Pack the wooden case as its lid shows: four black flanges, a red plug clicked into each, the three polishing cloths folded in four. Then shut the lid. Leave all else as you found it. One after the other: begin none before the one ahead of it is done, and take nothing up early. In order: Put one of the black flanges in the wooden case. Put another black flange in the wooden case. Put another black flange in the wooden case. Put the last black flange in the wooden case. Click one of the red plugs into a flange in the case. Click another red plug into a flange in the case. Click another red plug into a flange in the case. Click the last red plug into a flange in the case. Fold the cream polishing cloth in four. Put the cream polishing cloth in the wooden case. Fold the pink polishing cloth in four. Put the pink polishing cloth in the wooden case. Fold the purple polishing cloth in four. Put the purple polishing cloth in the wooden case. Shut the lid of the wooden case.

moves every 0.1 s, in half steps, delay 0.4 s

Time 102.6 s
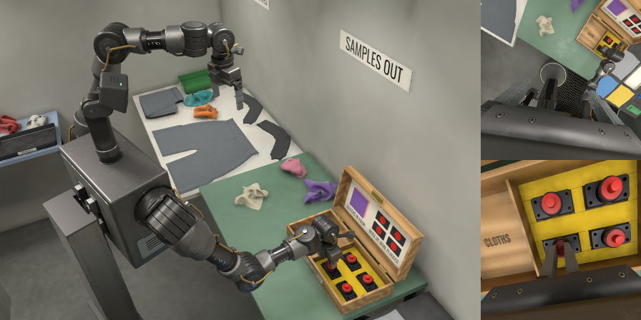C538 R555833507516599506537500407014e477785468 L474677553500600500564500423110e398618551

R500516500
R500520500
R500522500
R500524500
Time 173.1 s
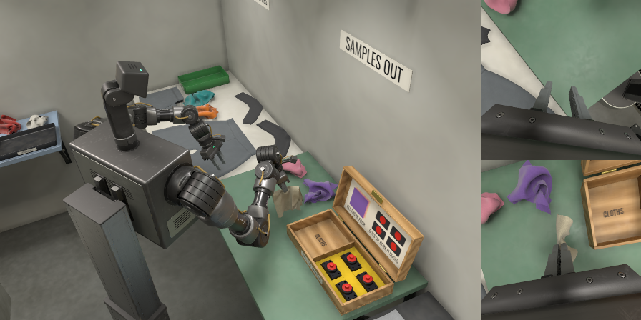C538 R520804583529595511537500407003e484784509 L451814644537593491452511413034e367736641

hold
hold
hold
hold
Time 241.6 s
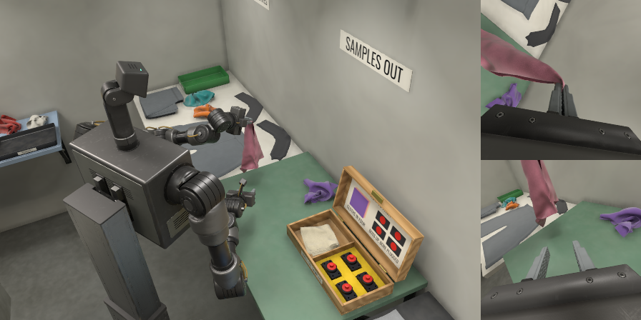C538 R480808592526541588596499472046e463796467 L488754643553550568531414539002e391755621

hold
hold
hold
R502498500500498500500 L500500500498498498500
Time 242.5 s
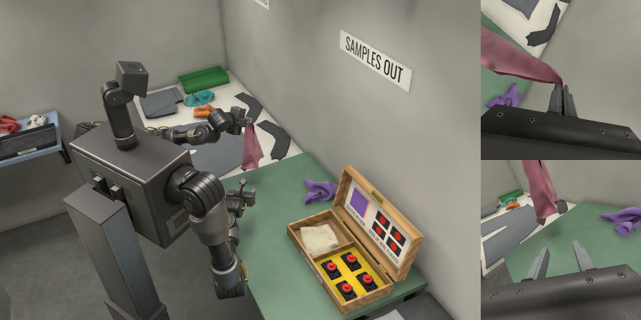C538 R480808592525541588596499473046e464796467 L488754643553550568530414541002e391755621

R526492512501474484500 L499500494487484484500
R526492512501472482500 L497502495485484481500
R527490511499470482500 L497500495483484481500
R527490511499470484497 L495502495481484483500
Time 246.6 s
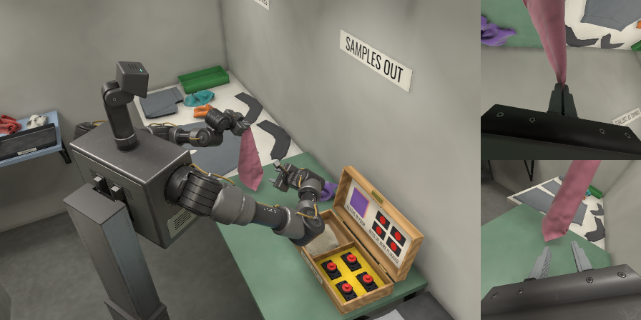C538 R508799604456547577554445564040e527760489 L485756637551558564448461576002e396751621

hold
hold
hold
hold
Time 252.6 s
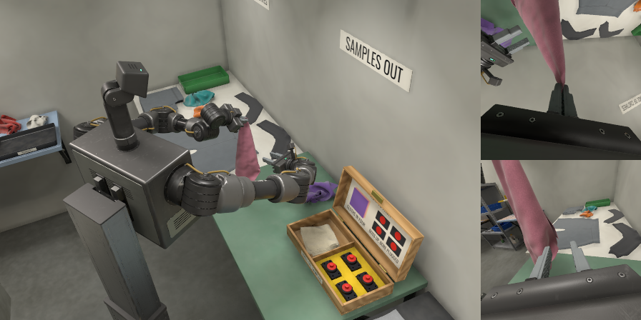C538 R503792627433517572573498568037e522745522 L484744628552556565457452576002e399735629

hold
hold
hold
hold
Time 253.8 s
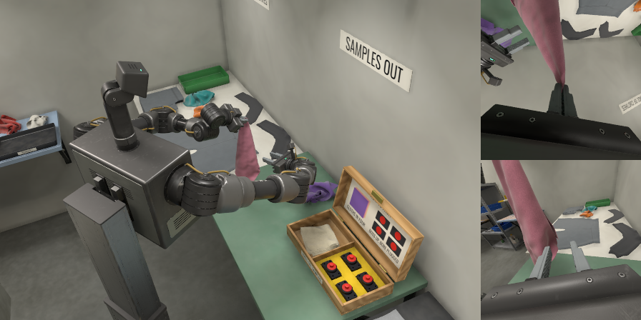C538 R503792627433517572573498568037e522745522 L484744628552556565457452576002e399735629

hold
hold
hold
hold
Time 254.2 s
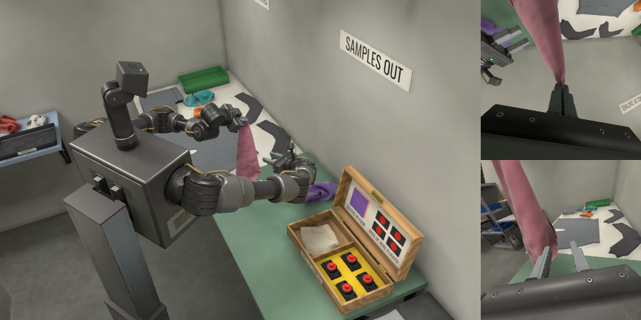C538 R503792627433517572573498568037e522745522 L484744628552556565457452576002e399735629

R498500502
R495500503500498502496
R490500509
R486502512500496500492
R481502517
R478502521500496500496
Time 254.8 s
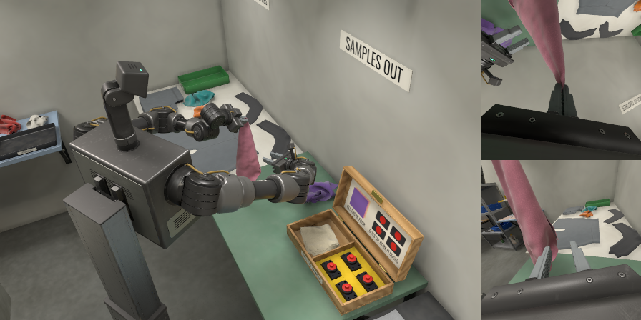C538 R503793628433517572573498568037e521745523 L484744628552556565457452576002e399735629

R476502522500494500500
R476504522500494500500
R479504519500496500500
R484504513500496500497
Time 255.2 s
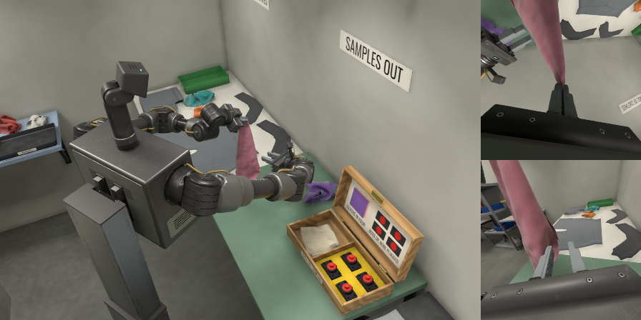C538 R500793630431517571571499570025e517746527 L484744628552556565457452576002e399735629

R490502509
R493500507
hold
hold
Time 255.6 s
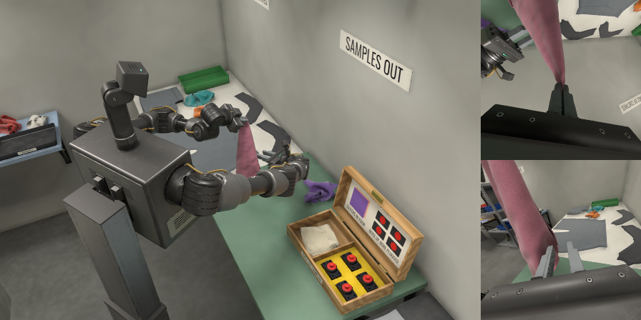C538 R495794635428517568569499573022e510747534 L483744628552556565457452576002e399735629

R500500500
hold
hold
hold
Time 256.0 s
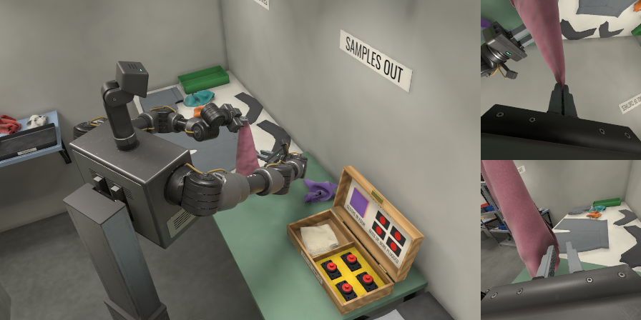C538 R494794636428517567568499573022e508747536 L484744628552556565457452576002e399735629

R498500502
R495502503
R491502507
R490502509500500498500
R488502510
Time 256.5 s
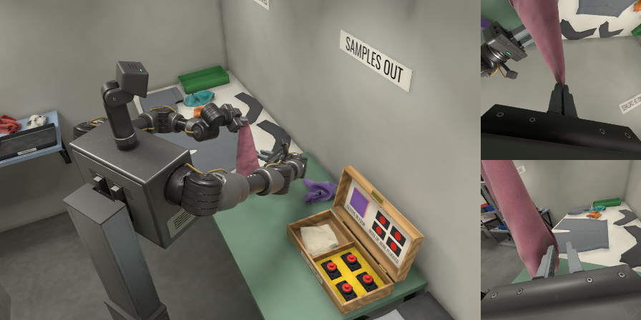C538 R494794636428517567568499573022e508747536 L484744628552556565457452576002e399735629

R486504510
R486504510
R488502508
R490502509
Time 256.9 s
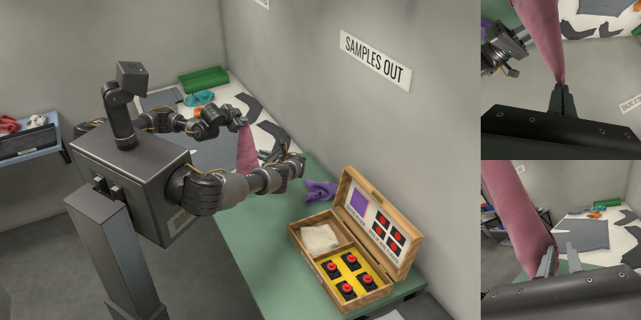C538 R492794638428517567568498573022e505747538 L484744628552556565457452576002e399735629

R493502505
hold
hold
hold
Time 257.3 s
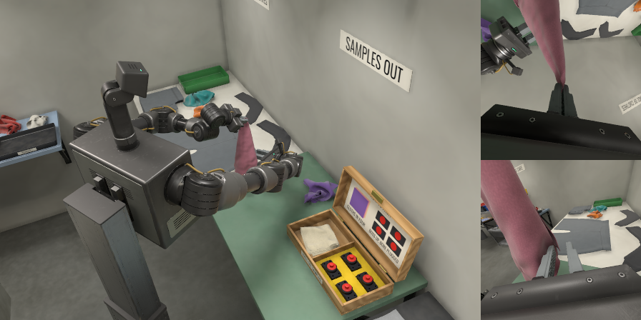C538 R490795639428517567568498573022e501747541 L484744628552556565457452576002e399735629

R500500500
hold
hold
hold
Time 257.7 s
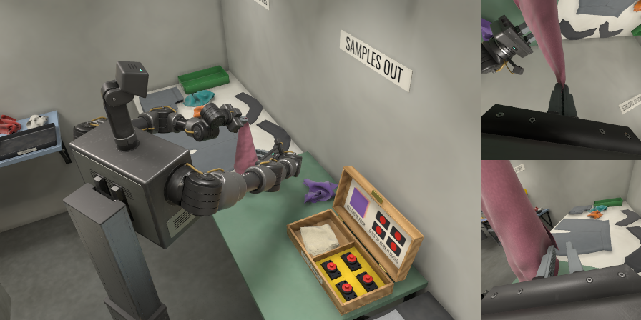C538 R489795640428517567568498573022e501748541 L484744628552556565457452576002e399735629

hold
hold
hold
hold
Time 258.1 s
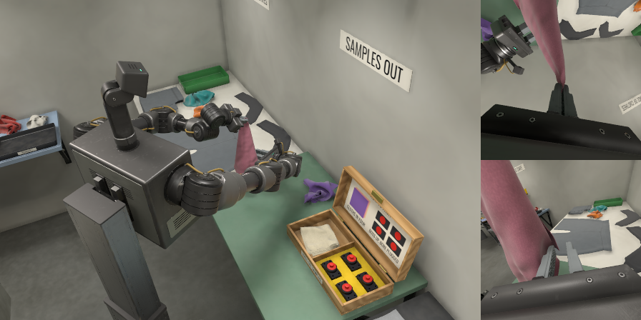C538 R489795640428517567568498573022e500748541 L483744628552556565457452576002e399735629

hold
hold
hold
hold
hold
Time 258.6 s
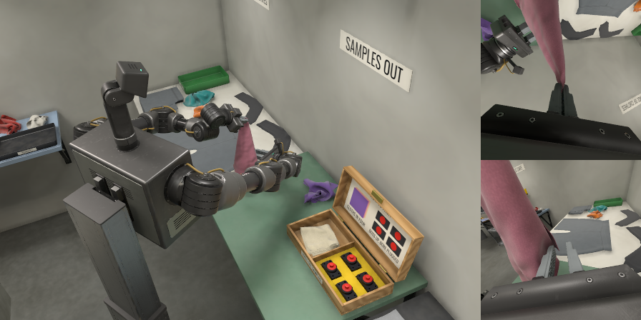C538 R489795640428517567568498573022e500748541 L484744628552556565457452576002e399735629

hold
hold
hold
L500500498502500502500
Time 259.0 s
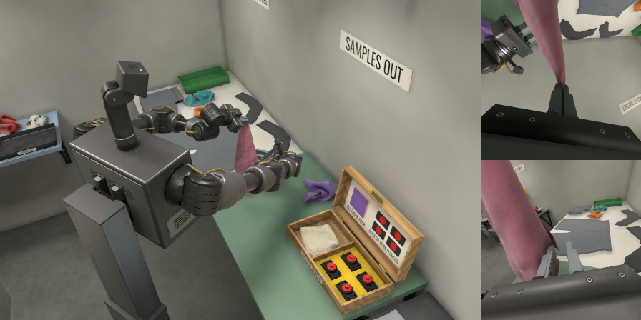C538 R489795640428517567568498573022e500748541 L484744628552556565457452576002e399735629

L500500498502502502500
L500500500503504505500
L500500500505504507500
L500498500507506509500
L500498500509508510500
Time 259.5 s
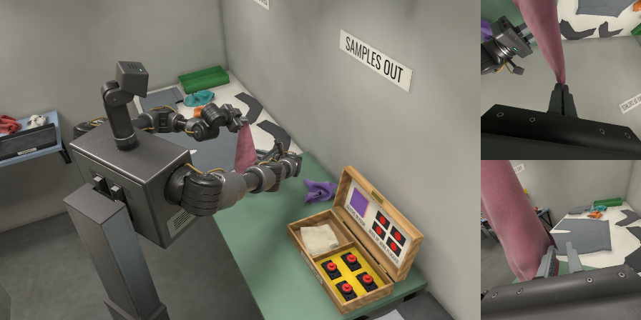C538 R489795640428517567568498573022e500748541 L484744628552556565457451576002e399735629

L498500500508510512500
L498500500510510512500
L500500500510510512500
L500500500510510512500
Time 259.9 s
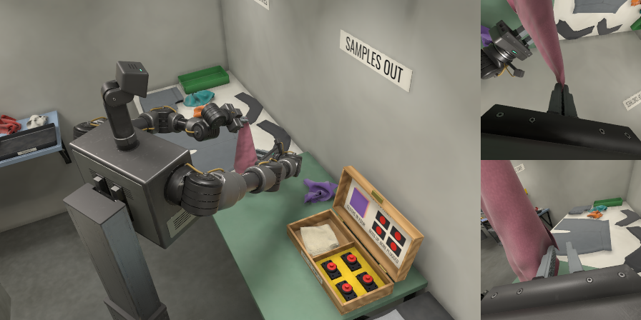C538 R489795640428517567568498573022e500748541 L484744628551556565465444575002e399735629

L500500498508512512500
L500498498508510512500
L500498500509508510500
L500498500507506507500
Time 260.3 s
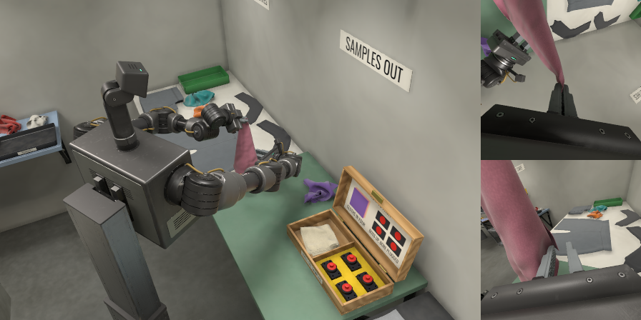C538 R489795640428517567568498573022e500748541 L484744628551556565474437574002e398736628

L500500500503504505500
L500500500501504504500
L498500500502502502500
hold
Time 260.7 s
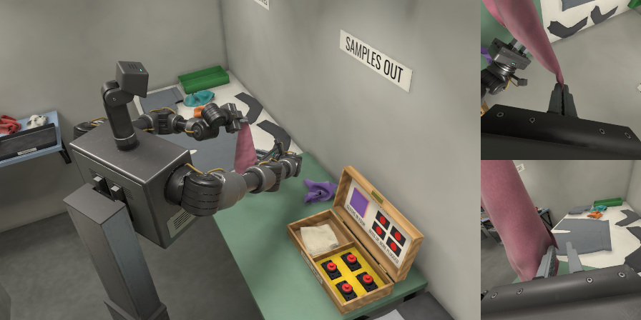C538 R489795640428517567568498573022e500748541 L484744628551556565483432571002e398737628

hold
hold
hold
hold
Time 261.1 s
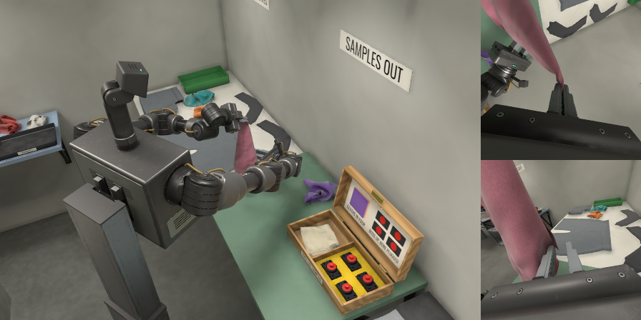C538 R489795640428517567568498573022e500748541 L483744628551556565485431571002e398737628

R500500498
R503500496500500500503
R503498494
R503496492500498500505
R508496489
R509498485498500500506
R505498485 L500500500
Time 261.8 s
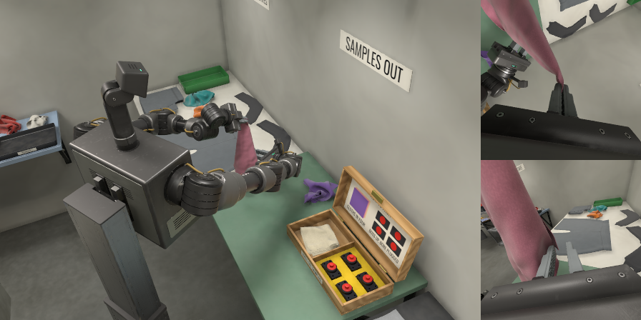C538 R489795639428517567568498573022e502747540 L483744628551556565485431571002e398737628

R500498486500500500506
R496498487
R493498491
R495498493
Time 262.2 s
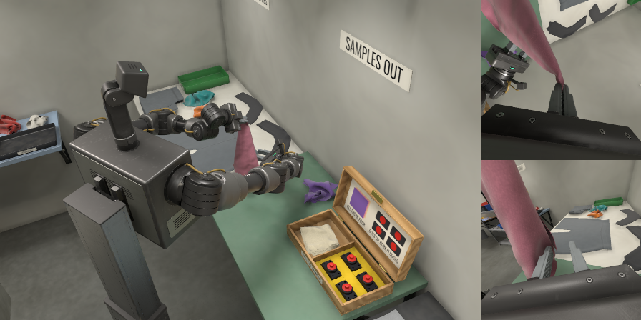C538 R491795637428518567568499574033e508747536 L483744628551556565485431571002e398737628

R494500497
hold
hold
hold
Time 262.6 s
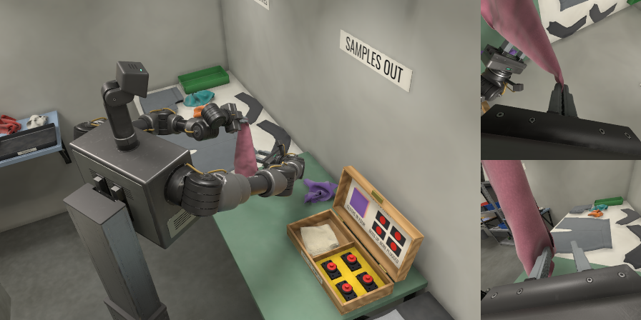C538 R490795635428518567568498574039e512747533 L484744628551556565485431571002e398737628

hold
hold
hold
hold
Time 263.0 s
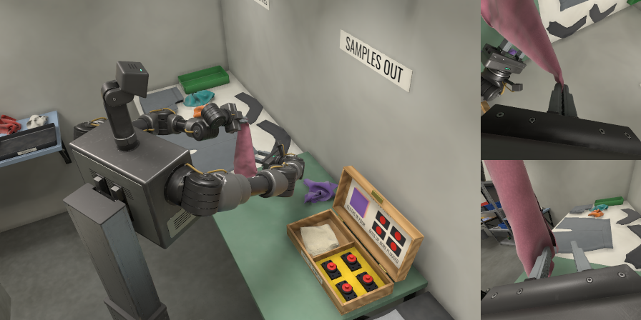C538 R490795635428518567568498574039e512747532 L484744628551556565485431571002e398737628

hold
R500500500500500500495
R500500500500500500486
hold
R498500502
hold
R496500501502500498500
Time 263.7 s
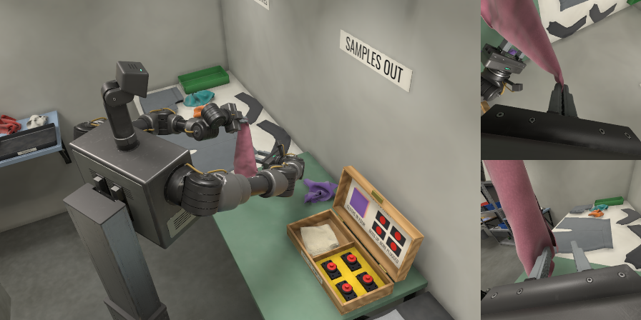C538 R490795635428518567568498574027e512747532 L484744628551556565485431571002e398737628

R496500501
R498500502
hold
R500500502
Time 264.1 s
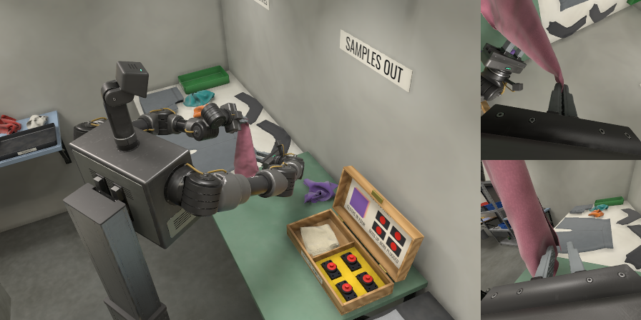C538 R489795635428518567568498574025e511747533 L484744628551556565485431571002e398737628

hold
R498500500
hold
hold
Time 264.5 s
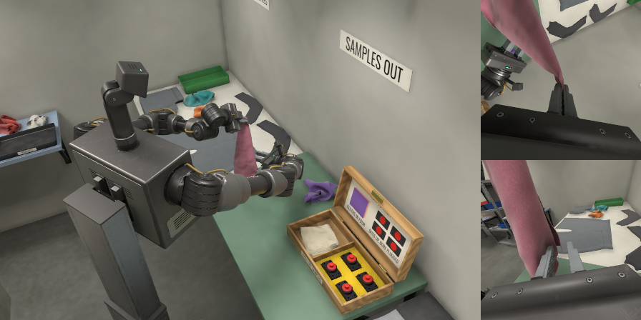C538 R489795635428518567568497574025e511747533 L484744628551556565485431571002e398737628

hold
hold
hold
hold
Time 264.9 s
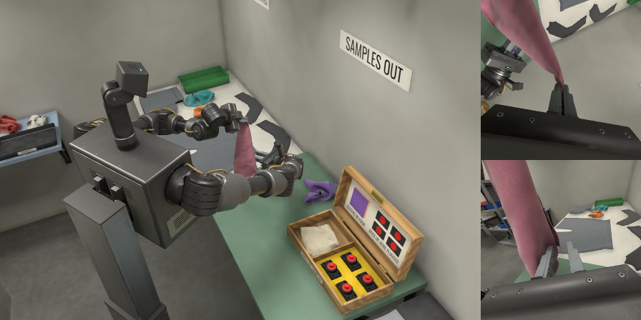C538 R489795635428517567568497574025e511747533 L484744628551556565485431571002e398737628

hold
hold
hold
R492502511
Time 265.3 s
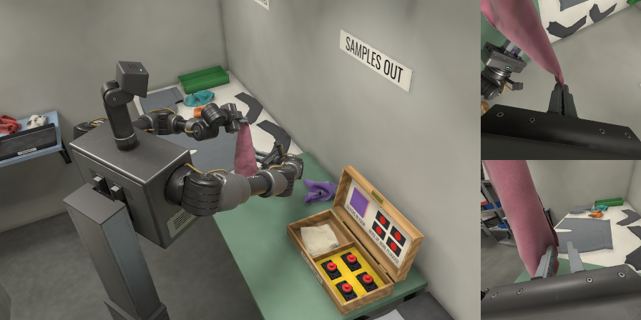C538 R489795635428517567568497574025e511747533 L484744628551556565485431571002e398737628

R485504520
R478504525
R482504523
R488502514
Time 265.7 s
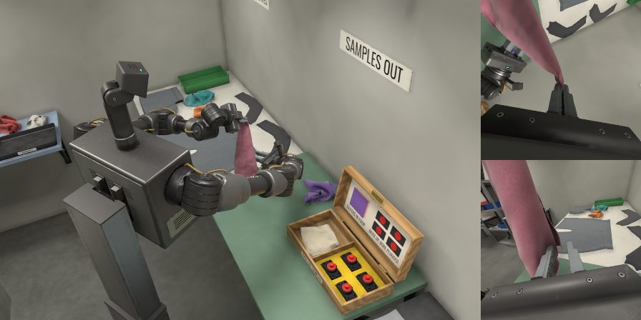C538 R489795635428518567568497574025e510747534 L484744628551556565485431571002e398737628

hold
hold
hold
hold
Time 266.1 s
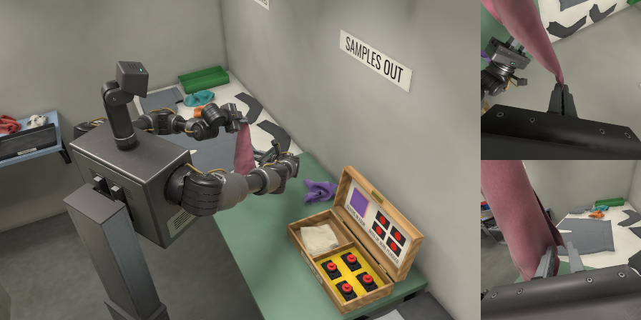C538 R485796640428517567567497574025e503748539 L483744628551556565485431571002e398737628

hold
hold
R500500500
hold
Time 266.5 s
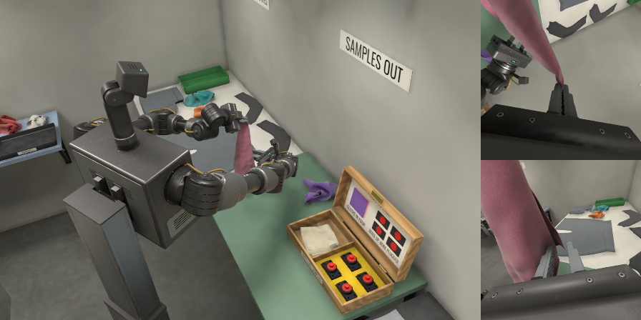C538 R485796640428517567568497574025e503748539 L484744628551556565485431571002e398737628

hold
hold
hold
hold
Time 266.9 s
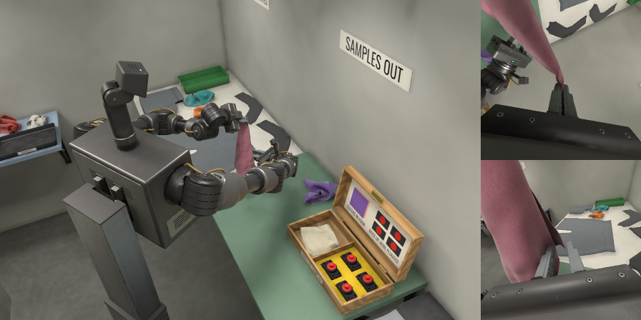C538 R485796640428518567568497574025e502748540 L484744628551556565485431571002e398737628

hold
hold
hold
hold
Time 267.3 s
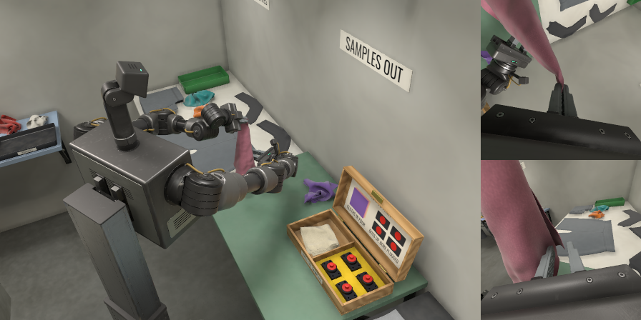C538 R485796640428518567568497574025e502748540 L484744628551556565485431571002e398737628

hold
R498492502
R498484502
R498478502
R498480500
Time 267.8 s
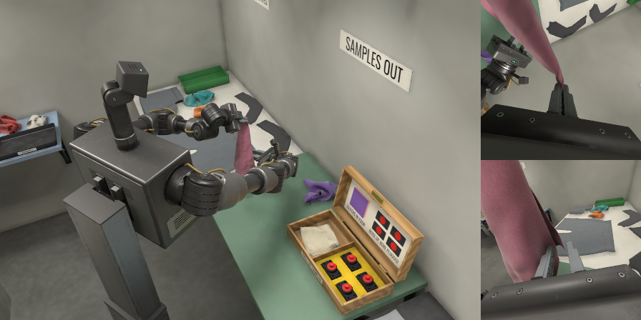C538 R485796640428517567568497574025e502748540 L484744628551556565485431571002e398737628

R498486500
hold
hold
hold
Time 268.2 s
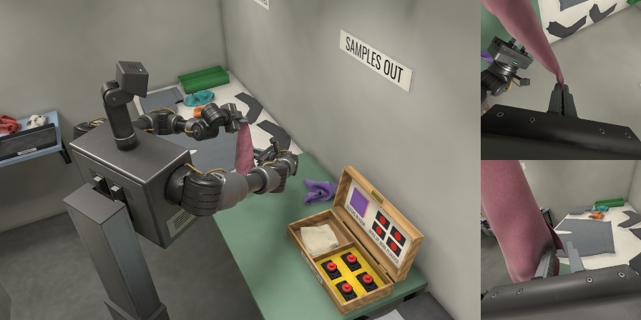C538 R484793641428518567568497574025e507746538 L484744628551556565485431571002e398737628

hold
hold
hold
hold
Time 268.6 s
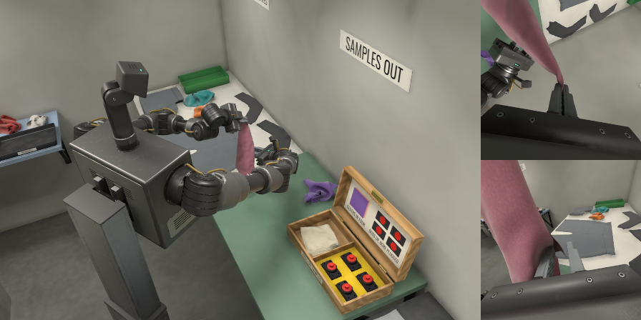C538 R484792641428518567568497574025e508745537 L484744628551556565485431571002e398737628

R500500500
hold
hold
hold
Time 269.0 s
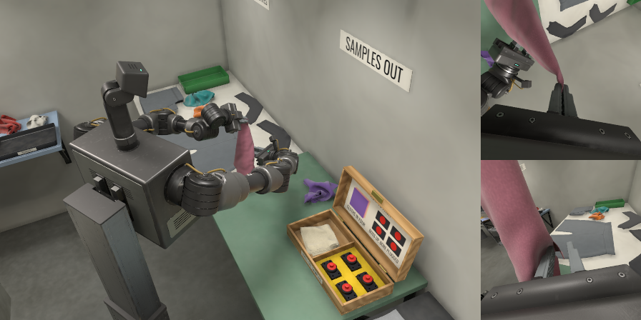C538 R484792641428517567568497574025e508745537 L484744628551556565485431571002e398737628

hold
hold
hold
hold
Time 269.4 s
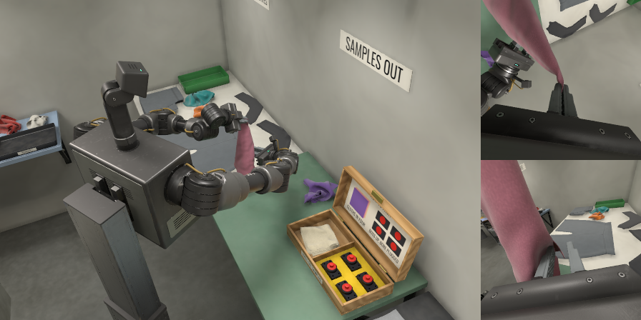C538 R484792641428517567568497574025e507745537 L484744628551556565485431571002e398737628

hold
hold
hold
hold
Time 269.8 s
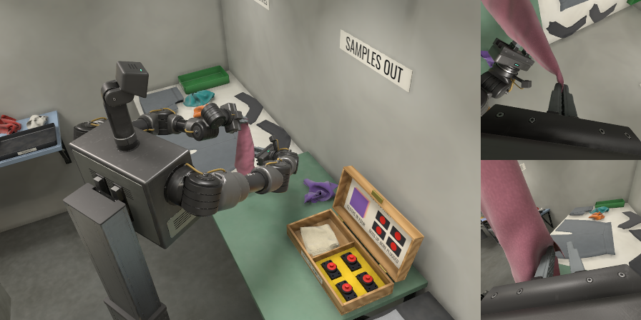C538 R484792641428517567568497574025e507745537 L484744628551556565485431571002e398737628

hold
R502502498
R505504497
R507508493500500502500
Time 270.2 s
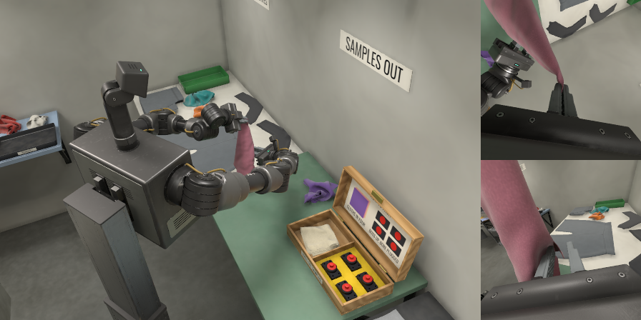C538 R484792641428517567568497574025e507745537 L484744628551556565485431571002e398737628

R512512490
R517514485498502502500
R521510481
R526504476
R529496474
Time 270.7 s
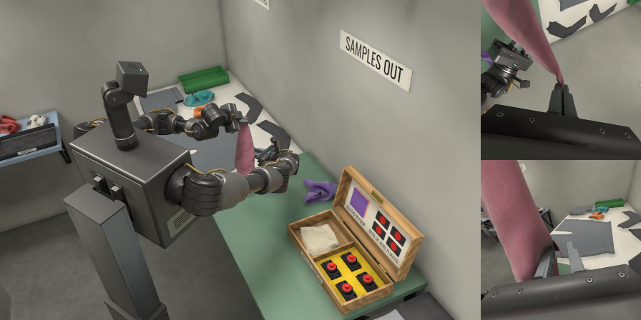C538 R486793639428517567568498574025e507747537 L484744628551556565485431571002e398737628

R529494474
R528492476
R528492476
R528492478
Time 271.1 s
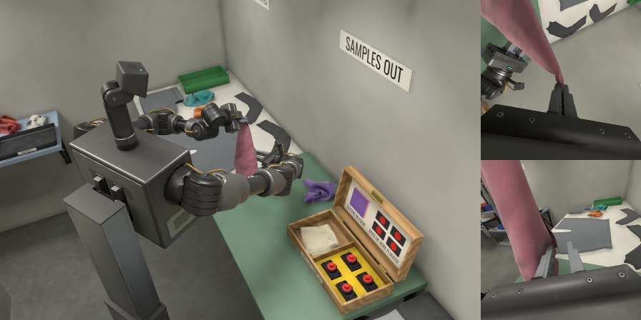C538 R491795635428518567568499573025e511747533 L484744628551556565485431571002e398737628

R523494482
R519496483
R512496488
R507498493
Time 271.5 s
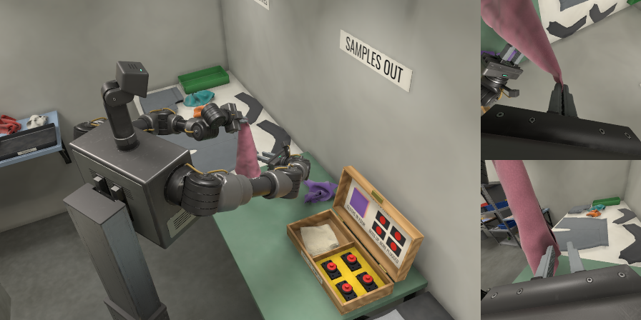C538 R497793630428517567568499573025e517745528 L484744628551556565485431571002e398737628

R502498498
hold
hold
hold
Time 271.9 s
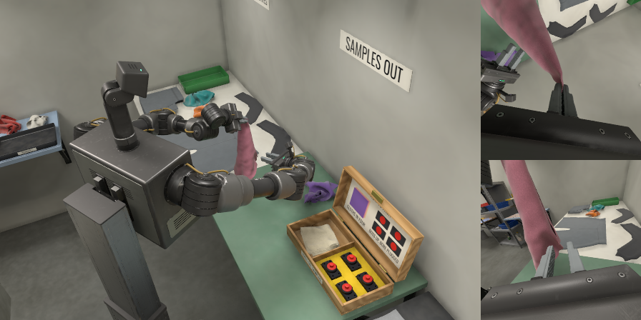C538 R500792628428517567568499573025e519745526 L484744628551556565485431571002e398737628

hold
hold
hold
hold
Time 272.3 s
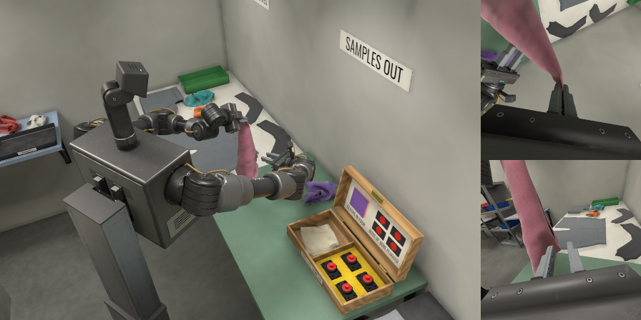C538 R500792628428517567568499573025e519745526 L484744628551556565485431571002e398737628

hold
hold
hold
hold
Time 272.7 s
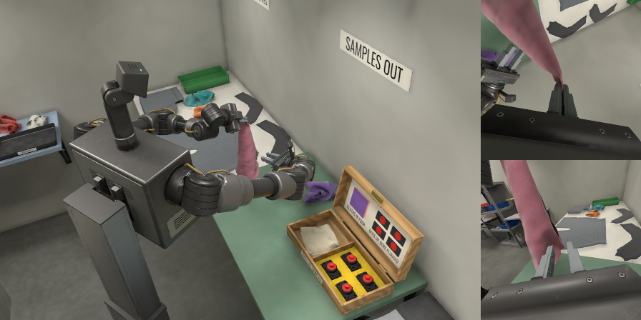C538 R500792628428517567568499573025e519745526 L484744628551556565485431571002e398737628

hold
hold
hold
hold
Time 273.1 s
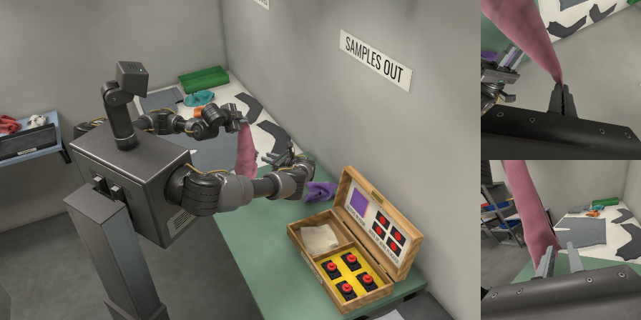C538 R500792628428517567568499573025e519745526 L484744628551556565485431571002e398737628

hold
hold
hold
hold
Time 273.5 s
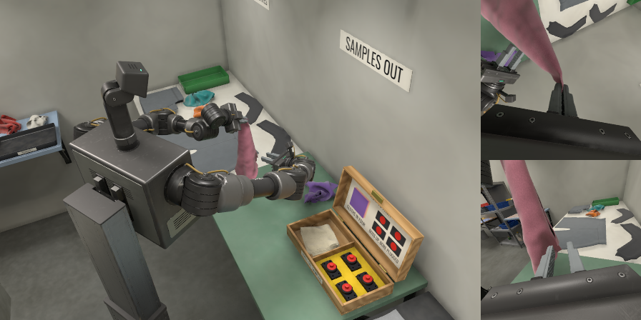C538 R500792628428517567568499573025e519745526 L484744628551556565485431571002e398737628

hold
hold
hold
hold
